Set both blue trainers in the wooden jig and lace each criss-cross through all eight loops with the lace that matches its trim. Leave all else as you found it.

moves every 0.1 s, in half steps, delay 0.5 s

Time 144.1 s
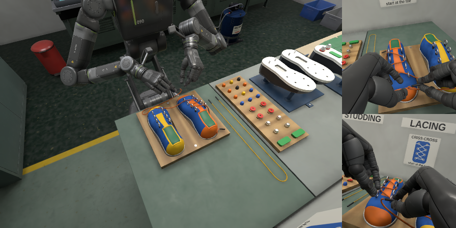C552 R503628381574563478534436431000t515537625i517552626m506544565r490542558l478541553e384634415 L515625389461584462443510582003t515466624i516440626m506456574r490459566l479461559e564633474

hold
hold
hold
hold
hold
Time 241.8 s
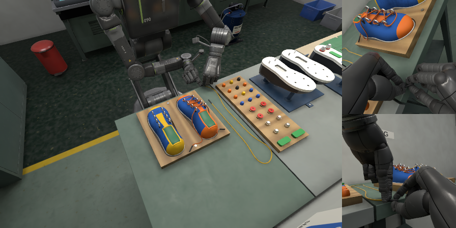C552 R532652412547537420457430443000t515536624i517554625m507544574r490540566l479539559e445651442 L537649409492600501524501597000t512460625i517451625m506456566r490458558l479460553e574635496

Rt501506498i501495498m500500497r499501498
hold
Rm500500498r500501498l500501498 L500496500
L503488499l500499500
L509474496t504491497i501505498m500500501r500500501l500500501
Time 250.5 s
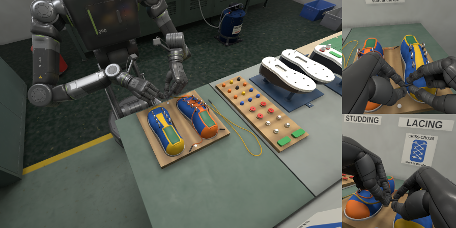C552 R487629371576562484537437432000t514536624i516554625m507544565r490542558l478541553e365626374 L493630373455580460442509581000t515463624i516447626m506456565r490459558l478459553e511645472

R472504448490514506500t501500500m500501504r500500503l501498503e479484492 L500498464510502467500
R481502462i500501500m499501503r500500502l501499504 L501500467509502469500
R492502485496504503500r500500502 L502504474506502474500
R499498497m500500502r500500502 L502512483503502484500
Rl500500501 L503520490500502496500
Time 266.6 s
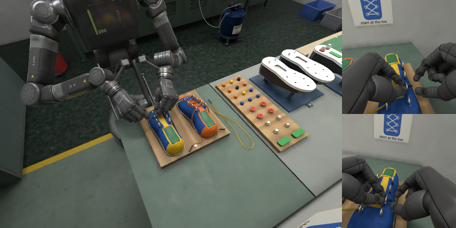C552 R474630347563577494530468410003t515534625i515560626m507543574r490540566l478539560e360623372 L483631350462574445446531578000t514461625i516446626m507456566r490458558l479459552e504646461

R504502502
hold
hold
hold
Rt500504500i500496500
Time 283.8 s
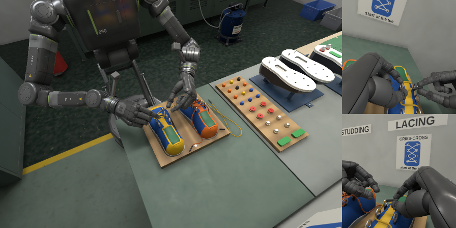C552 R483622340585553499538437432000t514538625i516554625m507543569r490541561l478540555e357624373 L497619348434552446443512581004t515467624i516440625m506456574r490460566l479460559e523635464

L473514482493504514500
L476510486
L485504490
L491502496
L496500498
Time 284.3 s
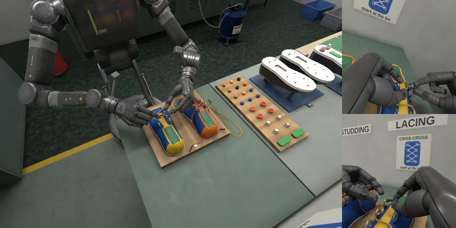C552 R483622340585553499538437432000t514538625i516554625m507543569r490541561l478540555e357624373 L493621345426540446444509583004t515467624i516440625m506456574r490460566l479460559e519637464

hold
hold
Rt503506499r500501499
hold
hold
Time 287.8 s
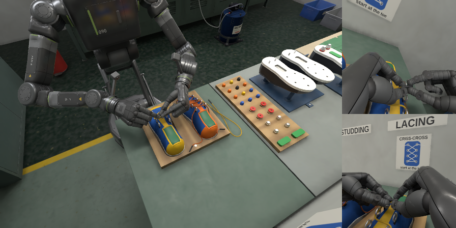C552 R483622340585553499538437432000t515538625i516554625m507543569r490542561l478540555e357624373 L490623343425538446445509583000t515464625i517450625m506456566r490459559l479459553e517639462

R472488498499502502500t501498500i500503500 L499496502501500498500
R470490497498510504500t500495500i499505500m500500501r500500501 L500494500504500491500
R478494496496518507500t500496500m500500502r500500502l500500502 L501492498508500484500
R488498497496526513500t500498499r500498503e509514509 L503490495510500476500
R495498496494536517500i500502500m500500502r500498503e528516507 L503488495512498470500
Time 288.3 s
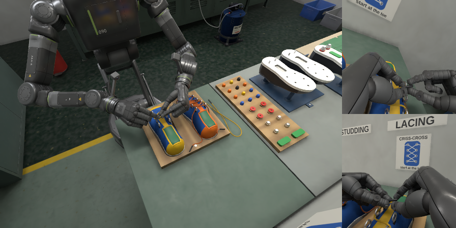C552 R482621340585553499538437432000t514536625i516555625m507543568r490542561l478540555e356623373 L490623343425538446445509583000t514465625i517450625m506456566r490459559l479459553e517639462

R498500495493542519500t500501500i500501500m500500502r500499503l500500502 L503486495516498468500
R498502495493542519500m499500502 L501488494517498466500
R496500494494536517500m499500502l501499502 L502488492517500466500
R497500496496528513500m500500502 L501488494516500468500
R498500499498518508500 L503488495515500469500
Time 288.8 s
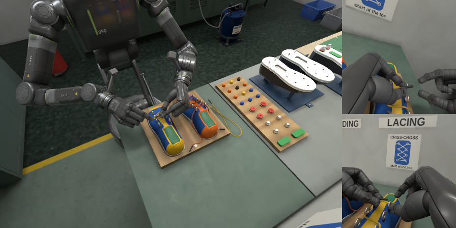C552 R477620337578560482531438428004t515533624i516560625m507543571r490540564l478540557e355625374 L490622342432553449446512583000t514465625i517450625m506456566r490459559l479459553e519635458

L501490494512500470500
L501498494510500476500
L500508496507500486500
R500498500 L501516498
L501516498501500498500
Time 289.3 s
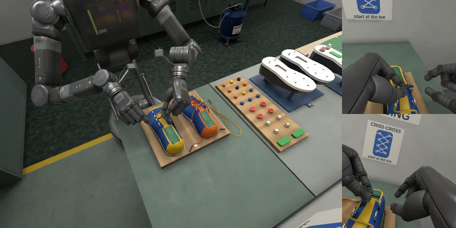C552 R476621335562567460518438424003t515533625i516560625m506543574r490540566l479539560e366630377 L492621340451576457449515585000t514465625i517450625m506456566r490459559l479459553e522627449

L500510500
hold
hold
hold
L499498502501498498500
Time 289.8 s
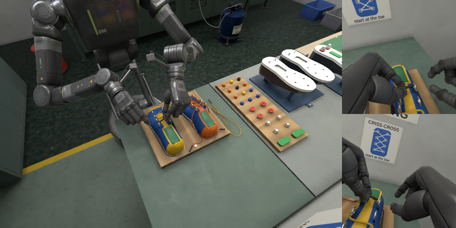C552 R476622335561568459517438423003t515533625i516560625m507543574r490540566l479539560e366630377 L493624339461583462451516586000t514465625i517451625m506456566r490459559l479459553e522625446

L497498501500496496500
L495496497500494496500
L493498496
L491500496501496498500
L488502497502498496500
L485500495504498493500
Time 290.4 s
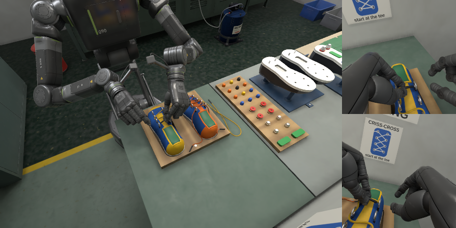C552 R476622335562568459517438423003t515533625i516560625m507543574r490540566l479539560e366630377 L493625339462584461450517585000t514465625i517451625m506456566r490459559l479459553e521625445

L483500494505498489500
L486498493505498489500
L489498495504498493500
L494498499502498496500
hold
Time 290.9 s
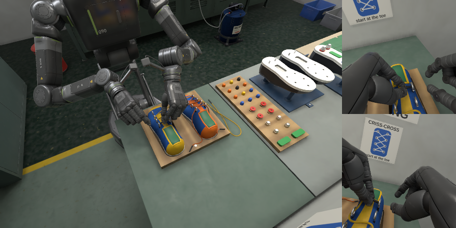C552 R476622335561568459517438423003t515533625i516560625m507543574r490540566l479539560e366630377 L490625338466586461448517584000t514465625i517451625m506456566r490459559l479459553e519625443

hold
hold
R500498500506498501500
R503500499513494500500
R504502495524490501500
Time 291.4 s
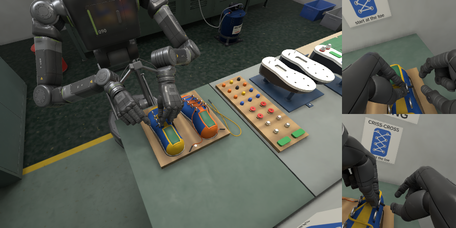C552 R476622335562568459517438423003t515533625i516560625m507543574r490540566l479539560e366630377 L488625336472589463448518583000t514465625i517451625m506456566r490459559l479459553e517624439

R506506496531486500500
R507504495536484500500e491466473
R508506493536484500500e491464473
R510504494536484500500
R507508495536484500500
R507508495536484500500
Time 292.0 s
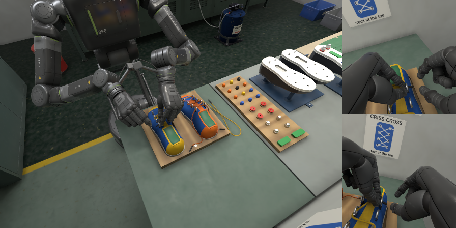C552 R477623334564573474523450416003t515533625i516560625m507543574r490540566l479539560e366627374 L488625336472589463448518583000t514465625i517451625m506456566r490459559l479459553e517624440

R509508495534484499500
R513508497525488499500
R513508497514494498500
R511508501
R508504502
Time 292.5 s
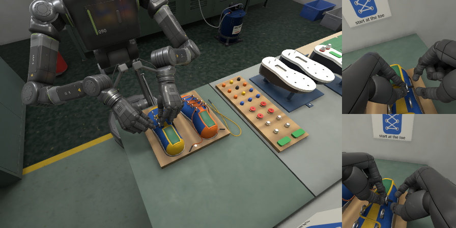C552 R479625334565576507535478409003t515533625i516560625m507543574r490540566l479539560e365619368 L488625336472589463448518583000t514465625i517451625m506456566r490459559l479459553e517624440

hold
hold
hold
Rt500506500i500496500
hold
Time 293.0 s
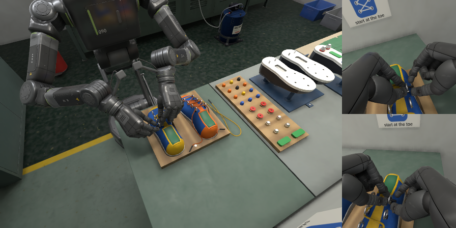C552 R482628333565573520540489409003t515533625i516560625m507543574r490540566l479539560e367617367 L488625336472589463448518583000t514465625i517451625m506456566r490459559l479459553e517624440

Rt500506500i500495500
Rt500500499i500495500
Ri500495500
Rt501506499i501498499
Rt501512497i501495497m500500498r500501498l500500498
Rm500500497r500500497
Rt501509498m500500497l500500497
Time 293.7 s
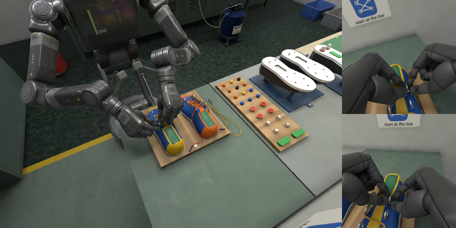C552 R482628333565573520540489409000t515538625i516556626m507543574r490540566l479539560e367617367 L488625336472589463448518583000t514465625i517451625m506456566r490459559l479459553e517624440

Rt501508498i501494498m500500497r500500497
Rm500500497r500500497l501501498
Rm500500497r500500497l501501498
hold
Rm500500497r499501498l500500498
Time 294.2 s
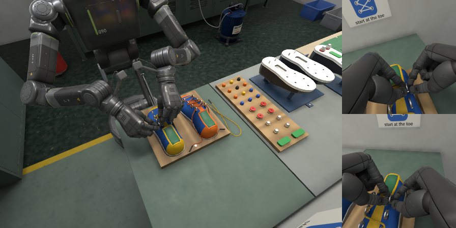C552 R482628333565573520540489409000t515539624i516555625m507543572r491540563l479539558e367617367 L488625336472589463448518583000t514465625i517450625m506456566r490459559l479459553e517624440

hold
Lt502487497i501507498r500499499
Lt502490498i501503499m500500501r500500501l501500501
L499496502501500498500t501497498i499496500m500500505r500501504l500501502
Lt501503499i499491500m500501507l500501503
L501492503500500500500t501504499m500500506
R499498502499500502500 L507482508i499493500m500500503r500500502l500500502
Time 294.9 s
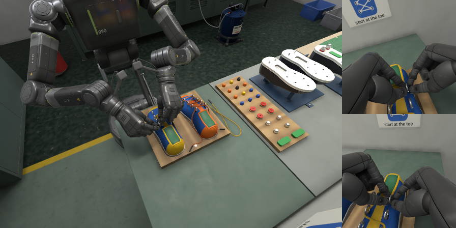C552 R482628333565573520540489409000t514539625i516555625m507544566r490541559l479540553e367617367 L488625336472589463448518583000t514465625i517450625m506456566r490459559l479459553e517624440

R499498502498500504500 L511474514i500497500m500500502r500500502
R496496503488506510500 L513472515i500499500m500500501r500500502l500500502
R494496504478512518500 L509476513r500500502
R491494505472516522500 L505482512r500500502
R488494501472516522500 L503484513l500500501
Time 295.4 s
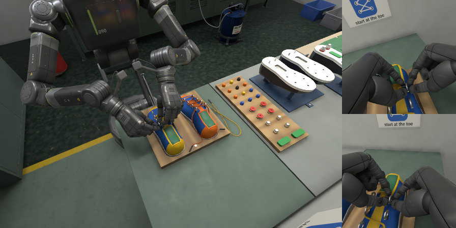C552 R482628333565573520540489409000t515540625i516555625m507544566r490541559l479540553e368617367 L488625337472589464448518583003t515466624i516441625m506456573r490460562l478460556e518623439

R484494497475514519500e508488493 L503480521e516492508
R478494491480510519500 L505472531l500501501
R474490485485500522500 L506468538l501501501
R476484481489492523500 L504468538
R476478477491488527500 L502476528
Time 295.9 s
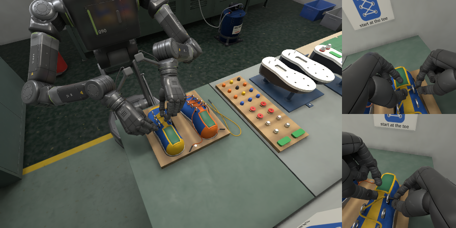C552 R481628333556583503534480408000t514540625i516555625m507544566r490541559l479540553e370616367 L491620339472589464448518583004t515467624i516440625m506456575r490460565l478460558e520622440

R476478477489486530500 L500488513
R477476475489484530500
R477478473490484529500t503507498m500501500r500501499l500501499 L499498502
R478476467491486522500
R480476463493486514500
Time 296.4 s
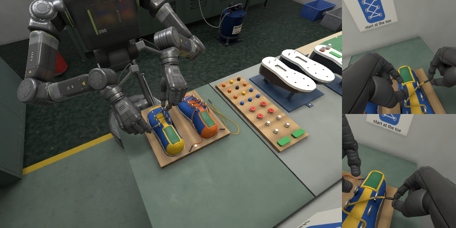C552 R475626329540591489537472411000t514540625i516555625m507544566r490541559l479540553e370609363 L492613347472589463448518583004t515467624i516440625m506456575r490460566l479461559e524620443

R480476459496486509500
R481476457496486505500
R481478457496486503500t500508497
R483478458497486501500
R483478458497486501500
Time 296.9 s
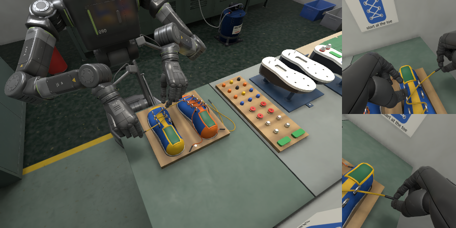C552 R468621321519597485554476419000t516540625i516555625m507544566r490542558l478541553e369600359 L492612348472589464448518583004t515467624i516440625m506456575r490460566l479461559e525620443

R481478457496486503500
R481478457496486503500
R482478460496486503500
R484480461497488501500
R485478459497488501500
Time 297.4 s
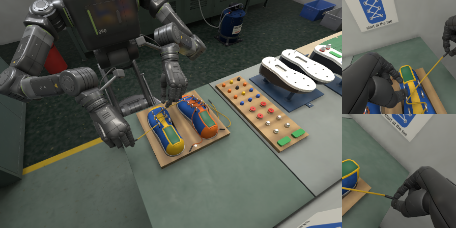C552 R464616310518597484565476428000t515540624i516555625m507544566r490542558l478541552e366595358 L492612348472589464448518583004t515467624i516440625m506456575r490460566l479461559e525620443

R484478461496488503500
R485480463496488503500
R488484474497490501500
R492490485
hold
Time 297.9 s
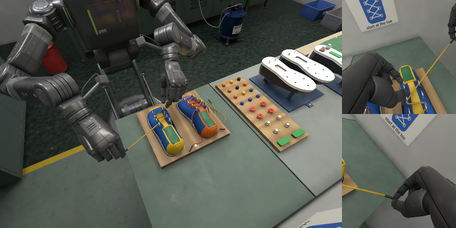C552 R460611299517597484574476437000t515540624i516555625m507544566r490542558l478541552e366591357 L492612348472589464448518583004t515467624i516440625m506456575r490460566l479461559e525620443

hold
hold
hold
hold
hold
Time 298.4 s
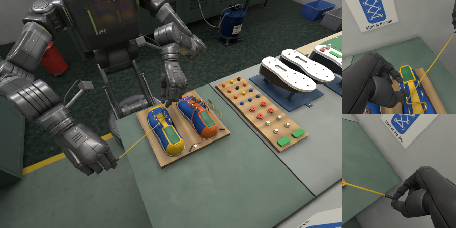C552 R457608292517597484579476443000t515540624i516555625m507544566r490542558l478541552e368588356 L492612348472589464448518583004t515467624i516440625m506456575r490460566l479461559e525620443

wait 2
Le478520494
Re501492498 L499496502e451540487
Rt501506498i501493498 Le431550482
Le425548481
R499498502 L499500502500500500500e422542482
Le420536481
Le428526483
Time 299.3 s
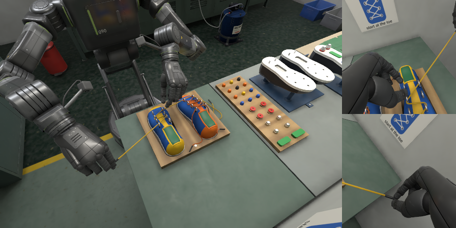C552 R457608292517597484579476443000t515540624i516555625m507544566r490542558l478541552e368588356 L492612348472589464448517583004t515467624i516440625m506456575r490460566l479461559e520623442

hold
hold
hold
R506506505503502499500
R516520508505506498500
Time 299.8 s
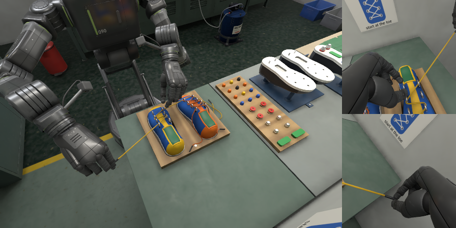C552 R457608291517597484579476443000t515539624i516555625m507544566r490542558l478541552e368588356 L492612348471589464448517584004t515467624i516440625m506456575r490460566l479461559e501633437

R534546517511516492500
R553570524517524488500 L501498503
R566588530521530484500
R568594529523532485500 L499502511496498498500e512504512
R558596526520530486500 L494514535488488492500e527522545
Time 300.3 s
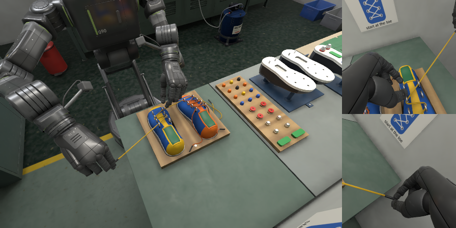C552 R457609292518597485578477442000t515539624i516555625m507544566r490542558l478541552e369588356 L492612348472589464448517583004t515467624i516440625m506456575r490460566l479461559e500634437

R548592521517524488500 L488528565478478485500e533542583
R528588516508514493500 L479544597466468479500e507570626
R512576508502506496500t500505498i501495498 L474552616456462476500e489576659
R499554502t500502500i500498500 L470554619452462479500e480564673
R499528502t500499500i500501500 L473552614452466483500e465548675
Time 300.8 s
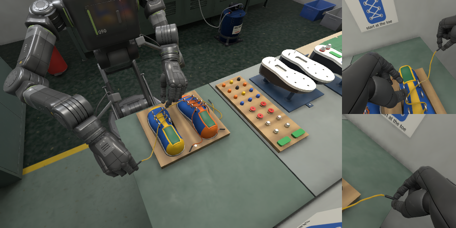C552 R472629298526596496560481422000t515539624i516555625m507544566r490542558l478541552e378600359 L492613349473589462447519582004t515467624i516440625m506456575r490460566l479461559e502635441

R500510500500500500500i500501500 L477552605453470488500e448532673
Rt501498500i500502500 L479552601453472492500e444512664
Rt501497500i500502500 L478550599454474493500e452494643
R499494502t500495500i499504500 L480544586462480495500e469486608
R499480502t500495500i500503500 L483536567470488497500
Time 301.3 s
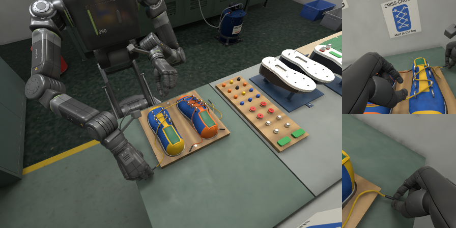C552 R477648300531595499552482416000t515539625i516556626m507544566r490542558l478541552e383608363 L488624373504572431433553552004t515467624i516440625m506456575r490460566l479461559e500651479

R500430500t500495500 L492522539483494498500
R500380500t500499500m500499503r500499504l500500502
R502358505498496499500i499500500m500499504l500500503e494436477 L501500503
R505372516499490502500t500503500i500496500m499499508r500499507l501498507e496438480
R512388539496472503500t500503499i500496499l501498505e496448485
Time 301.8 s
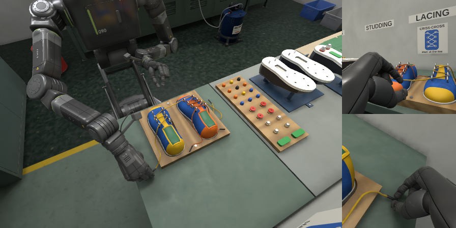C552 R477648300530595499552483416002t515535624i516559626m507544566r490542558l478541552e383607363 L483634396524542412429569514004t515467624i516440625m506456575r490460566l479461559e491650511

R521408566494452504500t500507498i501492497m500500501r500500501l500499501
R527438587490438506500t500501500i500499500m500501501r500500501l500500501
R531470595491432509500t500502500i500498500m500501500r500501500l501500500
R532490598493430510500t500498501i500502501m500500501r500500501l500500501
R533496596493430510500t500502501i500497501r500500501
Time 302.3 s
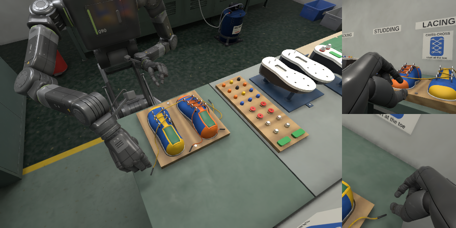C552 R478621302530595500556482419001t515534624i516558626m506543572r490540564l479540558e381594358 L483636400525538411429570510004t515467624i516440625m506456575r490460566l479461559e491650513

R534498599492430512500t500503501
R534498599494432513500t500504500i501495499
R534498599495432515500
R533502596494432517500t500506498i501494498m500500499r500500499l501500499
R529514586495440515500t500505499i500499500r500500498
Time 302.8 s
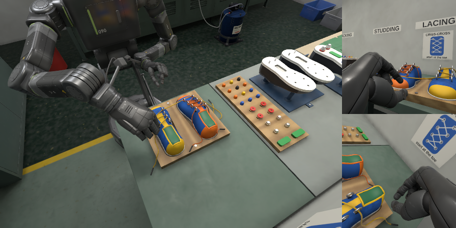C552 R485610324521597507591483462000t515537624i516555625m506544574r490540565l479539559e385591358 L483636400525538411429570510004t515467624i516440625m506456575r490460566l479461559e491650513

R523528571496450513500r500500499
R512532544498470508500i500499500
R504524520t500507498i500495498m500500499r500500499l500500499
R498514504500498500500i501494498m500500497r500501498l500500498
R497504501500500500500m500500497r500500497
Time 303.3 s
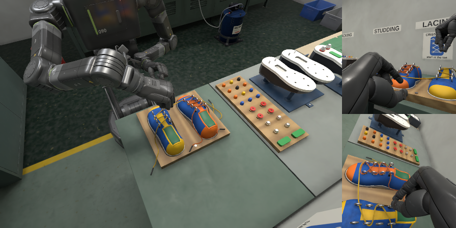C552 R493611349503600509598495521000t515539625i517549625m506543573r490540566l479539559e401588362 L483636400525538411429570510004t515467624i516440625m506456575r490460566l479461559e491650513

R498500499i501495498m500500497r500500497l500501498
Rt501505498r500501498
hold
Rm500500499l500500499
Ri501495499
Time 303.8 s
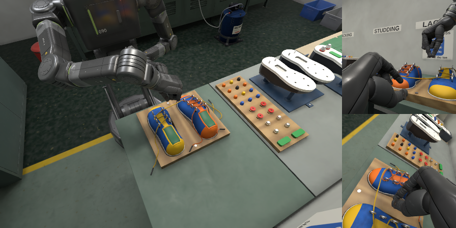C552 R495617357497600508592500539000t515541625i517552626m506544571r490541563l479539557e405590364 L483636400525538411429570510004t515467624i516440625m506456575r490460566l479461559e491650513

Ri501496499 L498498499
R498498499t500504499
hold
Rt500503499i500499500
Rt500502499i500501500m500500502r500499501l500500502
Rt500503499i500500499m500500503r500499502
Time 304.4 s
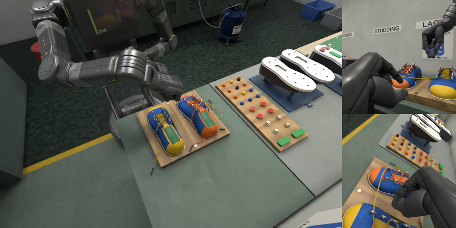C552 R495617357497600508592500539000t515541624i517552626m506544568r490542561l478540555e405590364 L483636400525538411429570510004t515467624i516440625m506456575r490460566l479461559e491650513

Rt500505498i500497499m500500501 B500502500
Rt500503499i500501500m500500501 B500510500
Ri500501500m500500501r500500501l501499501 B501523500
Rt500504499 B501537499
B501548499
Rt500503499 B501556500
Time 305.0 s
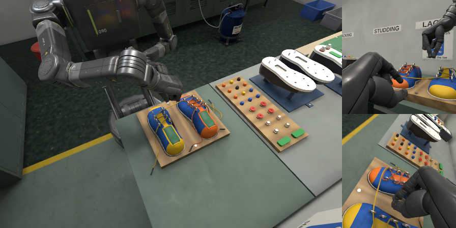C552 R495617357497600508592500539000t515539625i517550625m506543571r490541563l478540557e405590364 L483636399525538411429570510004t515467624i516440625m506456575r490460566l479461559e491650513

L501500503 B502559500
Rm500500501 B502560499
B502557499
Ri500501500 B501552500
B501543500
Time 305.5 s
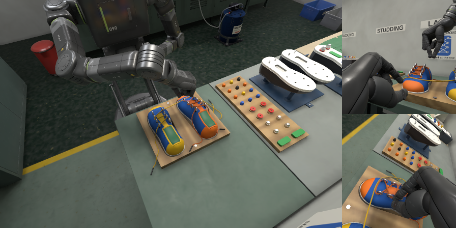C552 R513617365497600508592500538000t514538625i517550625m506543571r490541564l479539558e423589372 L501636408525538411429570510004t515467624i516440625m506456575r490460566l479461559e509650521

Rm500500499 B501532500
B501518500
hold
hold
hold
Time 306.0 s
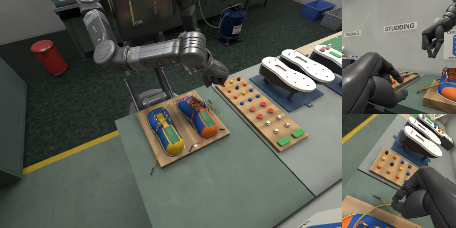C552 R539617377496600508592500538000t514538625i518549625m506543572r490541564l479539558e448590384 L527637419525538411429570510004t515467624i516440625m506456575r490460566l479461559e534650532

hold
hold
hold
hold
hold
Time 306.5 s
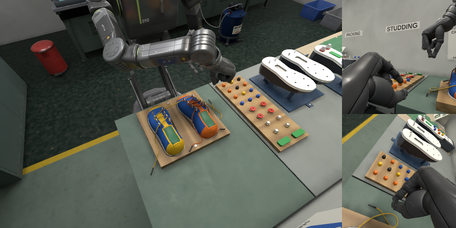C552 R541617377497600508592500538000t514538625i518549625m506543571r490541564l479539558e452590385 L530636420525538411430570510004t515467624i516440625m506456575r490460566l479461559e538650534

hold
R499506502 L497506501503498499500
R499520502 L497518501504494500500
R499550502500498500500 L496540500507490499500
R499576502 L494554499510490498500
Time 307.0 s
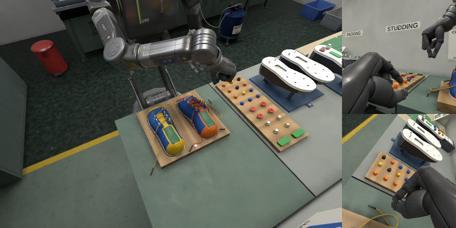C552 R542617378497600508592500538000t514538625i518549625m506543571r490541564l479539558e452590386 L530637421525538411429570510004t515467624i516440625m506456575r490460566l479461559e539650534

R500594504 L496550500507492499500
R502590505 L497532501
R500564504 L499514502
R501536503t500503498 L499504502
R500512500
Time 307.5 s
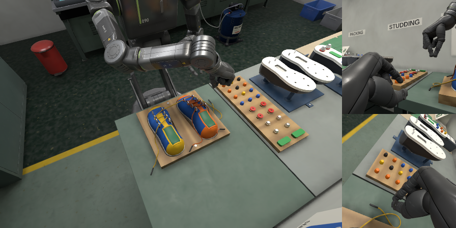C552 R543626378497600508592500539000t514538625i518549625m506543571r490541564l479539558e452595387 L530644421530542414429570509004t515467624i516440625m506456575r490460566l479461559e535651534

Rt500504499
R497498501t501505499i501500500m500500499r500500499l500501499
Rm500500498r500501498l500501498
Rm500500498
hold
